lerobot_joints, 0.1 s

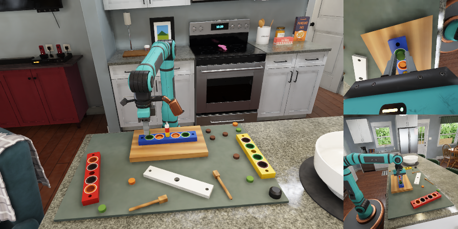R joints -6 -5 100 -1 86 -101, 599 56 96, 0 -1 -100, -95 -30 1, 23. Base. Camera 1345 391 610, -84 -25 -48, -25 97 -5
{"j1.pos": -6.2, "j2.pos": -5.4, "j3.pos": 99.5, "j4.pos": -0.6, "j5.pos": 85.9, "j6.pos": -101.3, "grip.pos": 21, "forward.pos": 0.0, "left.pos": 0.0, "turn_left.pos": 0.0}

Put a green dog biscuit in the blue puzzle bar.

{"j1.pos": -6.8, "j2.pos": -5.3, "j3.pos": 101.3, "j4.pos": -0.3, "j5.pos": 83.9, "j6.pos": -100.7, "grip.pos": 20, "forward.pos": -0.1, "left.pos": -0.1, "turn_left.pos": 0.0}
